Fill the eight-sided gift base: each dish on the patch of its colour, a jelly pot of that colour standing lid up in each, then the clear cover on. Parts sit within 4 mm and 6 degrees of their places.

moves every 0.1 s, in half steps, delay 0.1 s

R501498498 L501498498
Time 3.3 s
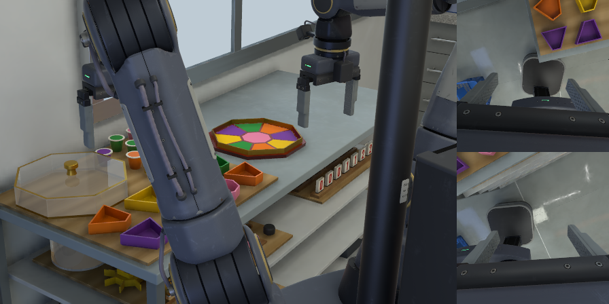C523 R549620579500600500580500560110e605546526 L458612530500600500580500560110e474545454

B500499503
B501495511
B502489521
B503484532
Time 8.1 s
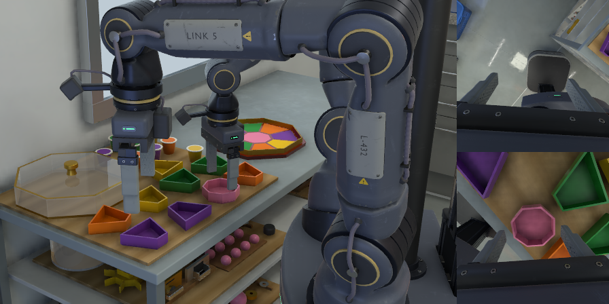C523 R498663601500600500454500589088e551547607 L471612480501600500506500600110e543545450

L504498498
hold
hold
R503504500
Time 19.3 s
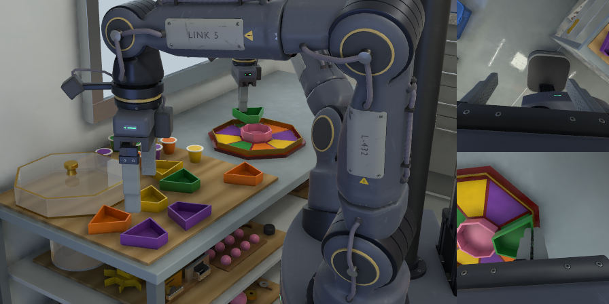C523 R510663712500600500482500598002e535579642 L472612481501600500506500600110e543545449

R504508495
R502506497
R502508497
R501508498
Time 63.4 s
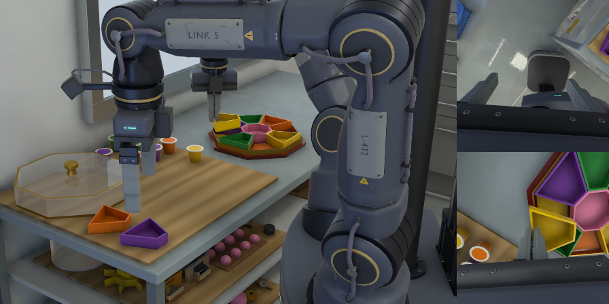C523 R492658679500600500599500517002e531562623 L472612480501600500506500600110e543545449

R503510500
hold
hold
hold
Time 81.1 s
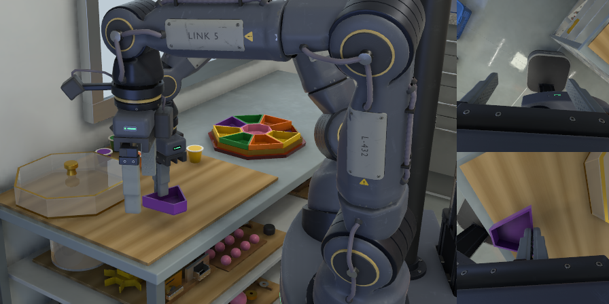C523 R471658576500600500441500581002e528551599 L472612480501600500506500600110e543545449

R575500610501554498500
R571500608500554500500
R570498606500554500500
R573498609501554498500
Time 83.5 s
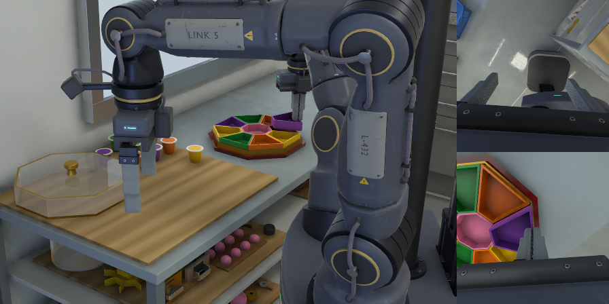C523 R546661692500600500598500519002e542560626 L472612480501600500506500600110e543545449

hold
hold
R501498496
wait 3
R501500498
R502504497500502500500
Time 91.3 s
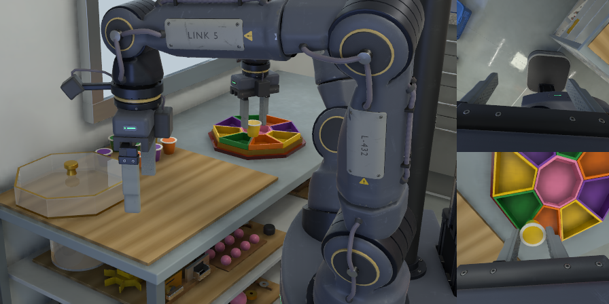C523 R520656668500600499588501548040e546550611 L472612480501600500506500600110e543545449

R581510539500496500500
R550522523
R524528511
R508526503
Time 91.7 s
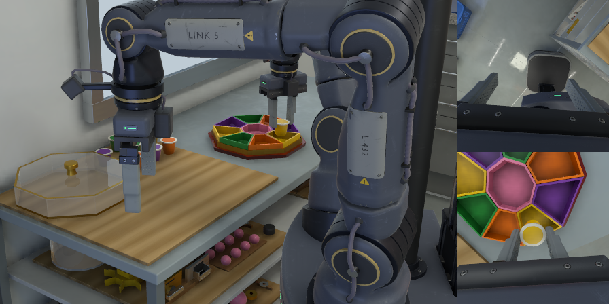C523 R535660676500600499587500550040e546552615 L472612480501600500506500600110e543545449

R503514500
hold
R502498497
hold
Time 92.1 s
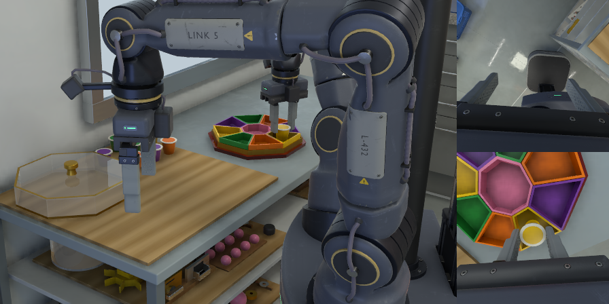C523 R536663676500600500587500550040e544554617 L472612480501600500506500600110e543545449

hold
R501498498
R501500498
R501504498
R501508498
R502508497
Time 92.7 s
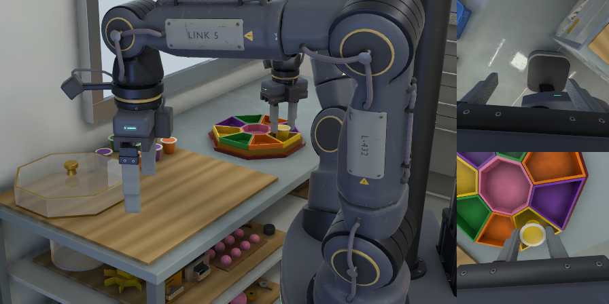C523 R535663676500600500587500550040e544554617 L472612480501600500506500600110e543545449

R502506497502500501510
R501502498502500501508
hold
hold
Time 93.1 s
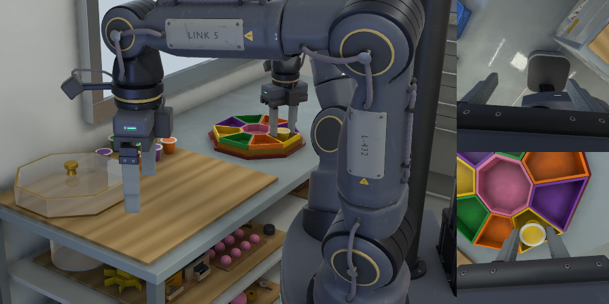C523 R536665675500600500587500550049e544554618 L472612480501600500506500600110e543545449

R501492498
R501478498500500500504
R488466496500502500500
R464464490500506500500
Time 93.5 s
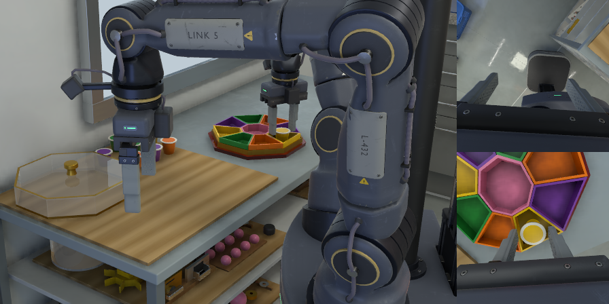C523 R535663676500600500587500550048e545553617 L472612480501600500506500600110e543545449

R435472483500508500500
R404486477500512500500
R382496473500516500500
R373498471500518500500
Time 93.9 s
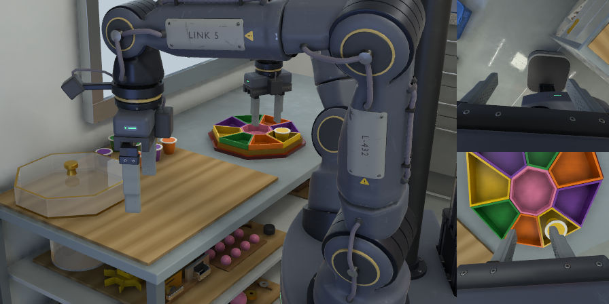C523 R522657672500600500590500544052e543552614 L472612480500600500506500600110e543545449

R372498470500518500500
R373498471500516500500
R373500471500516500500
R378500472502518501500
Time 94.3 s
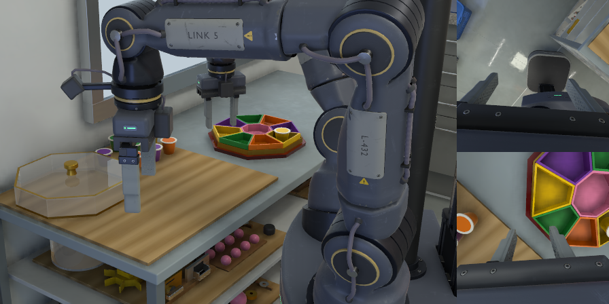C523 R493657666501600500595499532052e531555613 L472612480501600500506500600110e543545449

R388500472500516503500
R409500478500512503500
R441506485500508500500
R470514493
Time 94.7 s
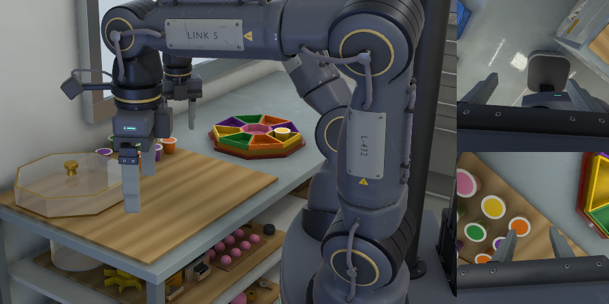C523 R469658661500600500598500521052e517562611 L472612480501600500506500600110e543545449

R492514497
R501506498500500503500
R503500500
hold
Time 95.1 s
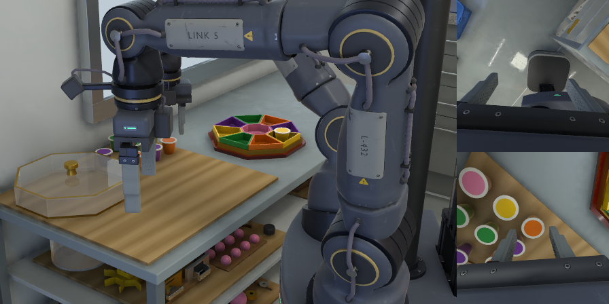C523 R465660659500600500598500519052e514564611 L472612480501600500506500600110e543545449

hold
R501504498
R501510498
R503520500
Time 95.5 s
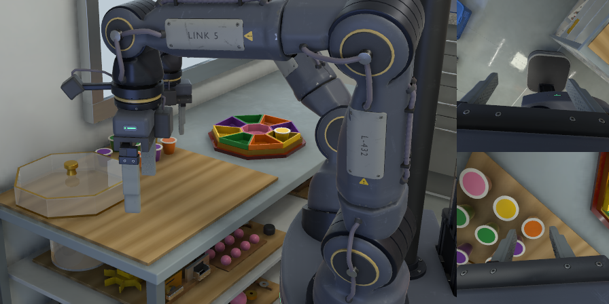C523 R465661660500600500598500519052e514564611 L472612480501600500506500600110e543545449

R502524501
R502520501
R503512500500500500485
hold
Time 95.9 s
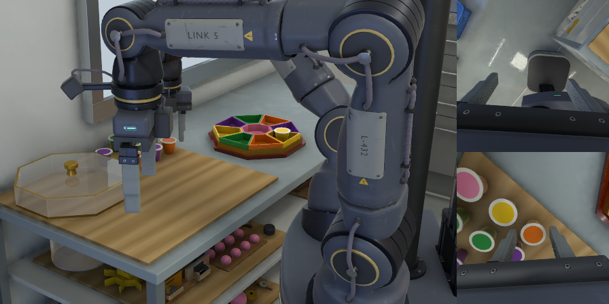C523 R465666660500600500598500519052e512566612 L472612480501600500506500600110e543545449

R501500498
hold
hold
hold
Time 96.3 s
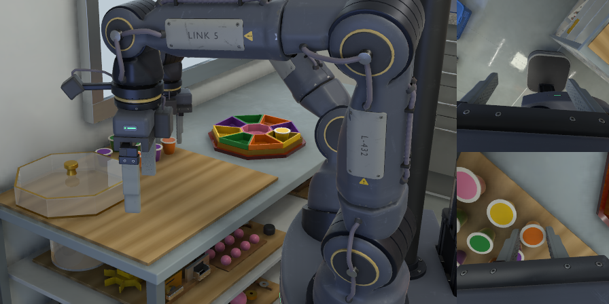C523 R465666660500600500598500519040e512566613 L472612480501600500506500600110e543545449

R503496500
R509482504500500500495
R521466511
R549454528500498500500
R579452548
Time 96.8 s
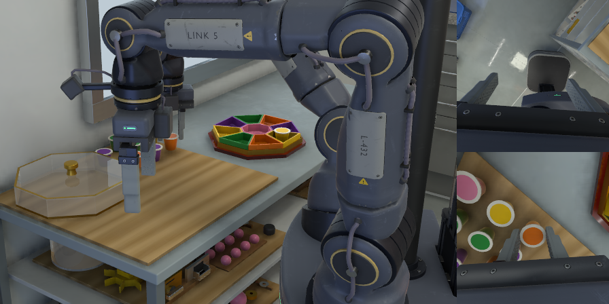C523 R467663661500600500598500519040e514565613 L472612480501600500506500600110e543545449

R603466563500498500500
R615488570500496500500
R615498573500496500500
R618498576
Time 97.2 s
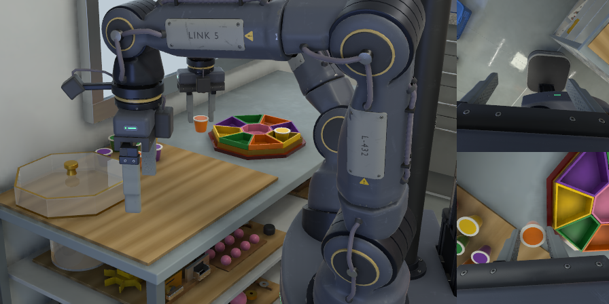C523 R487656674500600500598500521040e525560617 L472612480501600500506500600110e543545449

R616498572500496500500
R615498570
R613498569501496498500
R604500565
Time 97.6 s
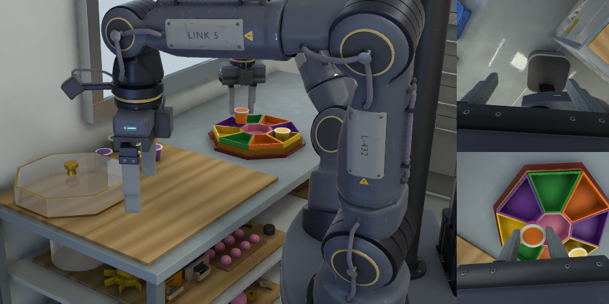C523 R512656691500600500597501524040e533562624 L472612480501600500506500600110e543545449

R578510547
R548522526500498500500
R523528513
R506524502
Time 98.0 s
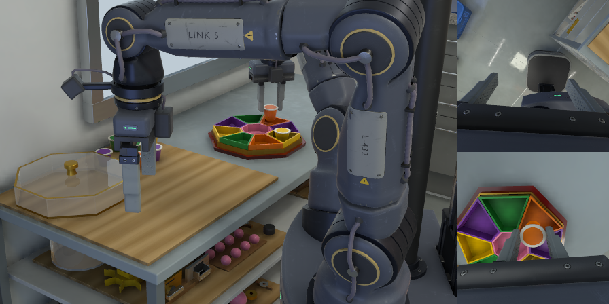C523 R530659702500600500597500526040e536567632 L472612481501600500506500600110e543545449

R501512496
R502502497
hold
hold
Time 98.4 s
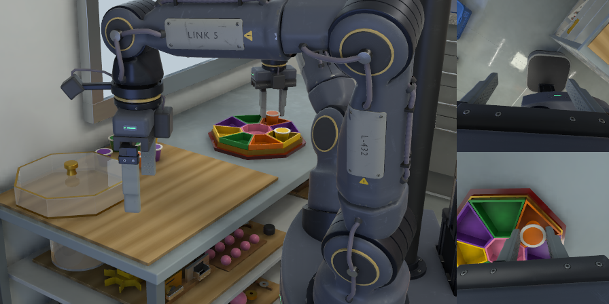C523 R530663702500600500597500526040e536569633 L472612481501600500506500600110e543545449

R501500498
R503506500
R503508500
R501508498502500501510
R501504498502500501508
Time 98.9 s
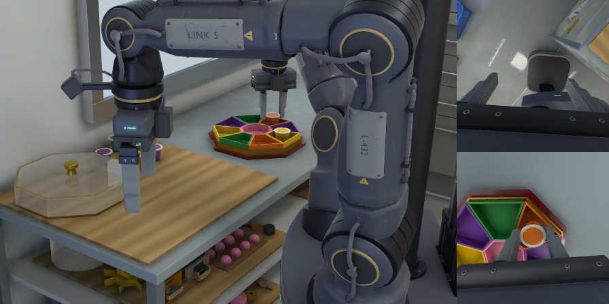C523 R530664703500600500597500526040e536569634 L472612481501600500506500600110e543545449

hold
hold
hold
hold
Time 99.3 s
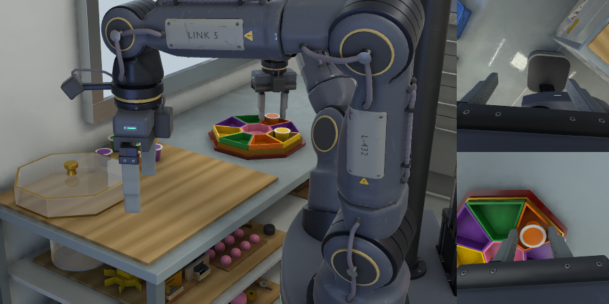C523 R530665703500600500597500526048e536569634 L472612481501600500506500600110e543545449

R501496498500500500504
R500482497
R496468492
R479462479500498500500
R455466463500496500500
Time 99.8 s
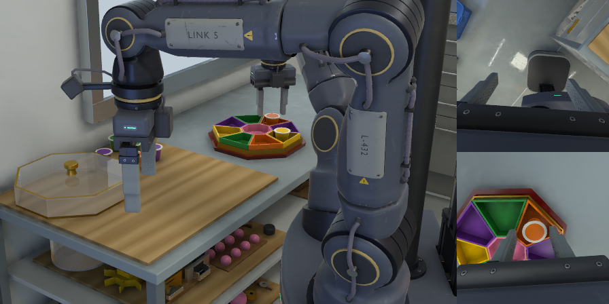C523 R529661702500600500597500526052e536568632 L472612481501600500506500600110e543545449

R425480443500494500500
R405492427500494500500
R395496420500492500500
R395498420500492500500
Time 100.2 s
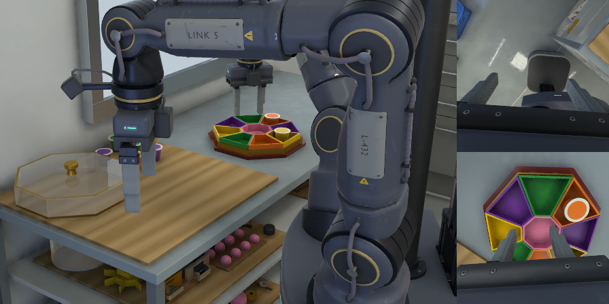C523 R514658691500600500595500530052e534562624 L472612480501600500506500600110e543545449

R390498416500492500500e465488463
R389498418500492500500
R392498417499492502500
R392498417499492502500
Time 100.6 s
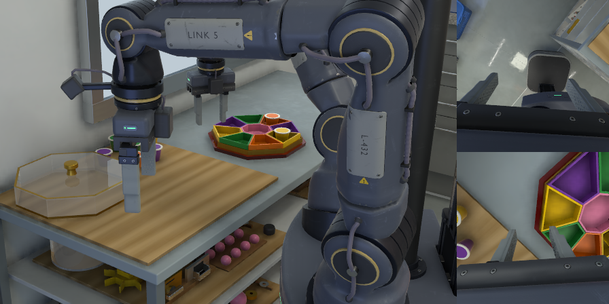C523 R487658671500600500593500536052e527559616 L472612480501600500506500600110e543545449

R392498417500492500500
R397498421500492500500
R414500434500492500500
R438504453499494502500
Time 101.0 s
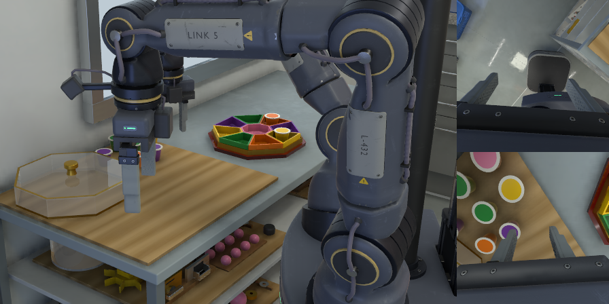C523 R464657653500600500591500542052e518560610 L472612480501600500506500600110e543545449

R463512472
R489516489
R498510496
hold
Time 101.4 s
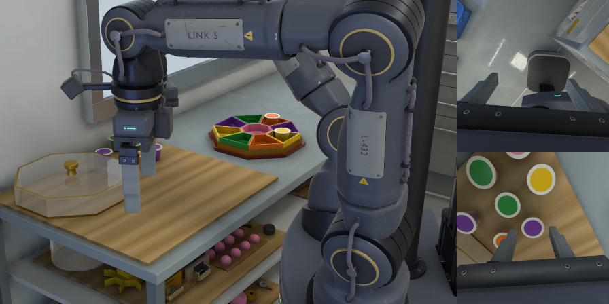C523 R457660648500600500590500543052e512563608 L472612480501600500506500600110e543545449

hold
hold
R503504500
R503510500
R502518501
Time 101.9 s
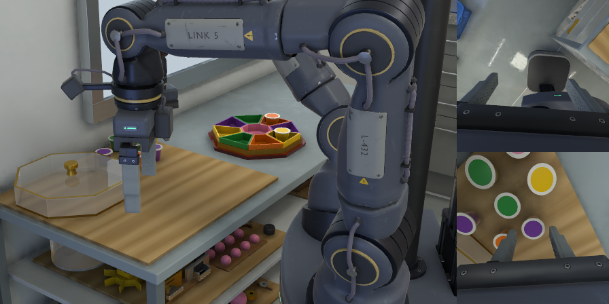C523 R457661648500600500590500543052e512563608 L472612480501600500506500600110e543545449

R502524501
R501522498
R501514498500500500485
hold
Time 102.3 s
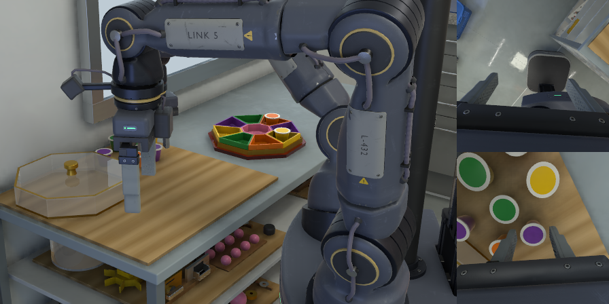C523 R457666648500600500590500543052e510565609 L472612480501600500506500600110e543545449

hold
hold
R503496500
R509482502
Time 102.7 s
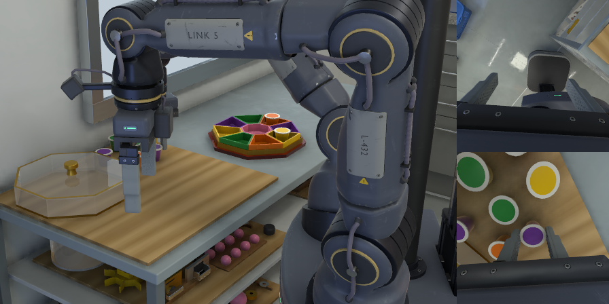C523 R457666649500600500590500543040e510565609 L472612480501600500506500600110e543545449

R521468509500498500496
R550454523
R581450539
R605466550500498500500
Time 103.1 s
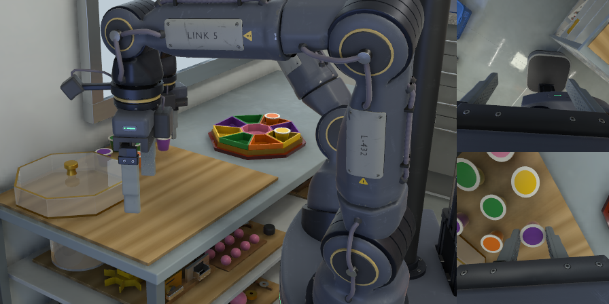C523 R465659652500600500590500544040e515562609 L472612480501600500506500600110e543545449

R621488560500496500500
R624498562
R622498561501498498500
R625498560501496498500
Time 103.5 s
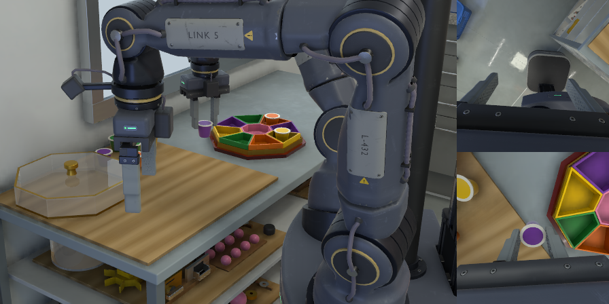C523 R490656665499600500589501546040e529556613 L472612480501600500506500600110e543545449

R625498560
R623498559500498500500
R623498559500498500500
R615498558500498500500
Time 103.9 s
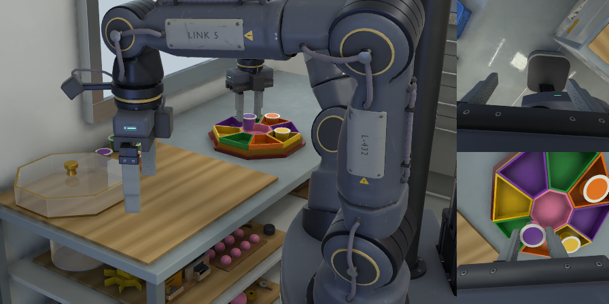C523 R517656679500600500588501548040e539555617 L472612480501600500506500600110e543545449

R607500551500496500500
R578512537
R550524523
R523526510
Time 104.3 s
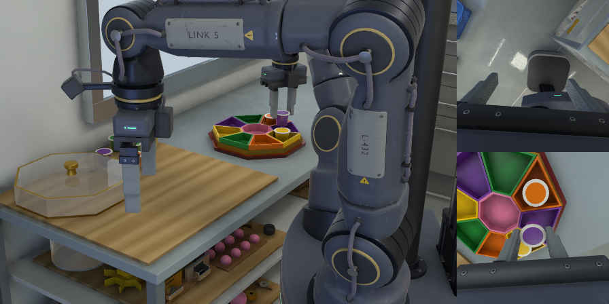C523 R537658689500600499587501550040e542558623 L472612480501600500506500600110e543545449

R509524502
hold
R501502498
hold
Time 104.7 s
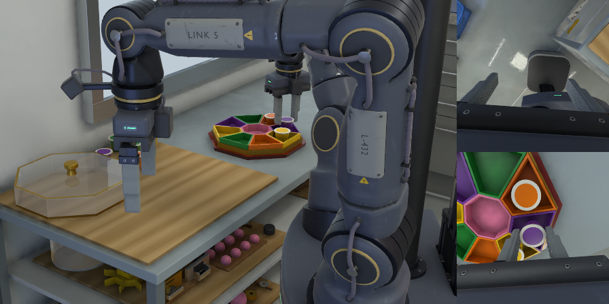C523 R539663690500600500587500550040e541560626 L472612480501600500506500600110e543545449

hold
hold
hold
R500498497
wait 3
R501502498
R501506498
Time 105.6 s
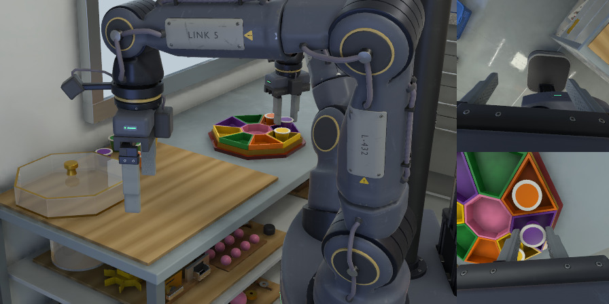C523 R538663690500600500587500550040e541560626 L472612480501600500506500600110e543545449

R501508498
R501508498500500500510
R501504498500500500508
hold
